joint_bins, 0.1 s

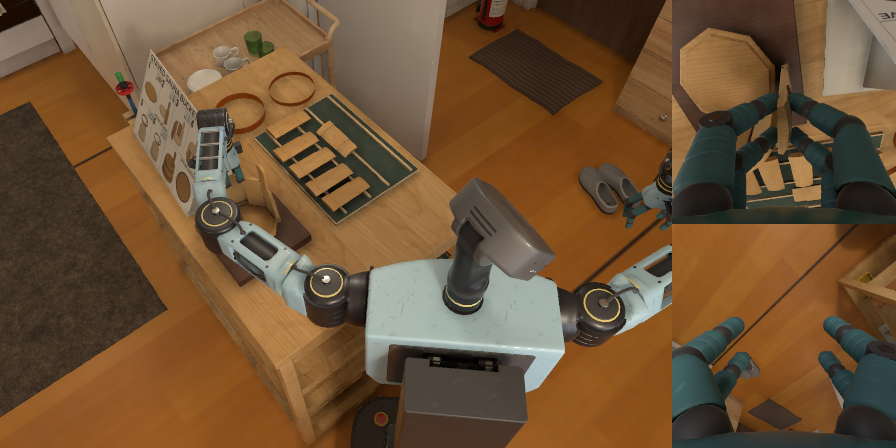R joints 96 62 -116 58 -76 75 83, 508 -526 100, -2 1 -100, -1 100 1, 68, tips 19 -42 131, 19 42 131, -19 42 131, -19 -42 131. L joints 89 65 -89 54 -91 87 22, 516 562 167, 3 2 -100, 84 55 4, 4, tips 19 10 131, 19 -10 131, -19 -10 131, -19 10 131. Torso joints 766. Base. Camera -400 128 1328, 56 10 -82, 10 -99 -5

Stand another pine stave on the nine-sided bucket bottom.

128 128 128 128 128 128 128 156 128 128 128 128 128 128 128 128 128 128 128 128 127 129 128 130 128 127 129 0 128 128 128 128 128 128 128 128 128 128 128 128 128 128 128 128
